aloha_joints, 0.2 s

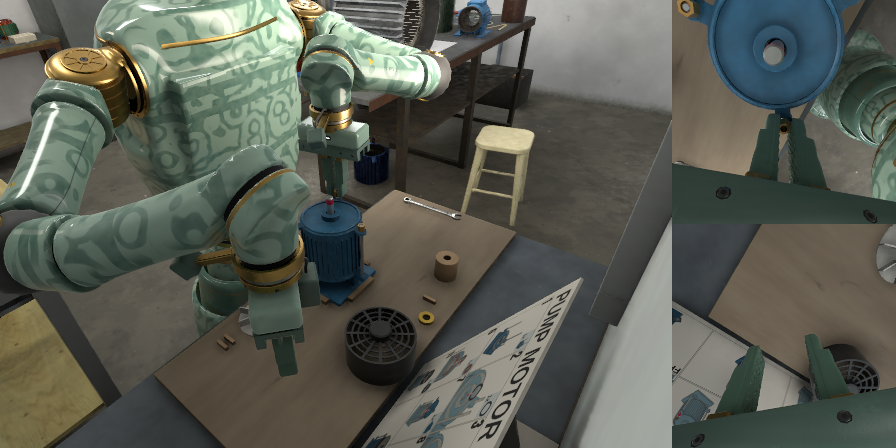R joints 76 45 -54 91 126 -139 41, 539 -302 153, -1 0 -100, -76 65 1, 39. L joints 86 10 -74 112 135 -138 -108, 372 -8 169, 0 1 -100, -98 -20 0, 10. Torso joints 283. Base. Camera 802 -494 553, -54 60 -58, 77 64 -5
[1.504, 0.174, -1.295, 1.950, 2.348, -2.401, -1.877, 0.09, 1.319, 0.792, -0.939, 1.581, 2.202, -2.420, 0.712, 0.35, 0.283, 0.000, 0.000, 0.000]

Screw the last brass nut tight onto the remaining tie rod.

[1.489, 0.171, -1.287, 1.949, 2.348, -2.421, -2.251, 0.08, 1.314, 0.790, -0.936, 1.577, 2.197, -2.418, 0.708, 0.35, 0.284, 0.000, 0.000, 0.000]
